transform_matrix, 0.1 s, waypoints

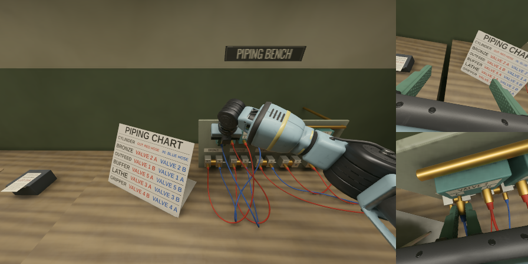R 661 -106 1068, 48 0 -87, -2 -100 -1, 15. L 359 516 1252, 83 -9 -55, -11 -99 0, 110. Base. Camera 169 0 1405, 87 0 -49, 0 -100 0
right matrix: 0.875 -0.016 0.485 0.661 -0.019 -1.000 0.001 -0.106 0.484 -0.010 -0.875 1.068; gripper: 0.015
left matrix: 0.544 -0.107 0.832 0.359 -0.062 -0.994 -0.087 0.516 0.837 -0.004 -0.547 1.252; gripper: 0.110
base: 0.000 0.000 0.000

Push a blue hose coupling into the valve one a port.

right matrix: 0.871 -0.024 0.491 0.668 -0.028 -1.000 0.001 -0.107 0.491 -0.015 -0.871 1.067; gripper: 0.000
left matrix: 0.537 -0.107 0.837 0.360 -0.063 -0.994 -0.087 0.516 0.841 -0.006 -0.540 1.252
